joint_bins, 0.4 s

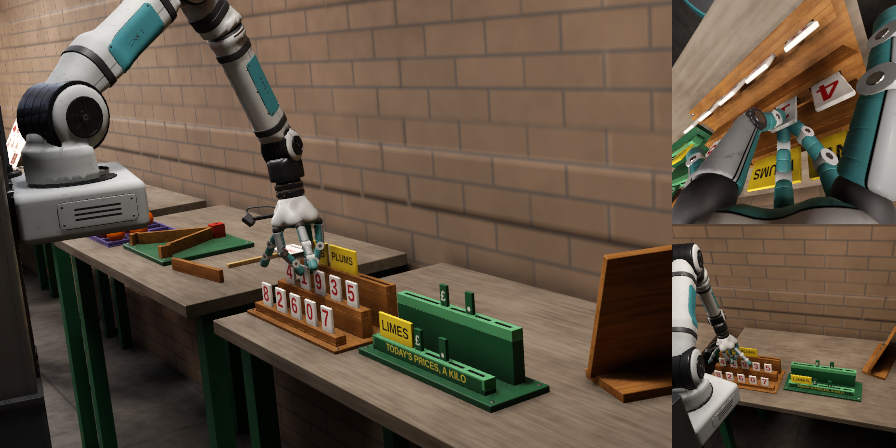R joints -29 46 107 -17 29 33, 510 214 107, 5 -13 -99, 98 19 3, 5, tips 0 -10 147, 112 -36 129, 7 8 148, -7 8 148, -113 -37 129. Torso joints 865. Base. Camera -36 -1619 585, 32 93 -20, 94 -34 -9

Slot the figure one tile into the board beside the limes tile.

128 122 130 130 132 126 12 128 139 119 122 130 133 122 119 120 134 119 120 135 130 133 128 128 128 128
